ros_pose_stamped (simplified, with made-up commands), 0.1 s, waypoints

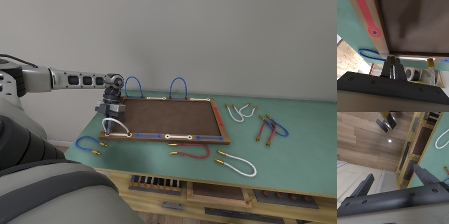R 300 -290 1054, 0 0 -100, 57 83 0, 110. L 245 466 886, -56 -16 -82, 27 -96 0, 12. Base. Head 35 41. Camera 109 49 1300, 61 44 -66, 58 -81 0
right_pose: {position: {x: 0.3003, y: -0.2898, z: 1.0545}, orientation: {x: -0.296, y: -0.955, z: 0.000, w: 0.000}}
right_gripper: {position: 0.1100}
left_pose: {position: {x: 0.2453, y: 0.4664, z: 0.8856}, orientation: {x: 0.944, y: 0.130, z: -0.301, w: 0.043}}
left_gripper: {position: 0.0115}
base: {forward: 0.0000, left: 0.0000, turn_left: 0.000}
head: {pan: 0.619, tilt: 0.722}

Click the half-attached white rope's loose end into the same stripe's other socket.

right_pose: {position: {x: 0.3004, y: -0.2902, z: 1.0542}, orientation: {x: -0.291, y: -0.957, z: 0.002, w: -0.001}}
left_pose: {position: {x: 0.2452, y: 0.4662, z: 0.8865}, orientation: {x: 0.944, y: 0.130, z: -0.301, w: 0.043}}
left_gripper: {position: 0.0285}
head: {pan: 0.611, tilt: 0.721}
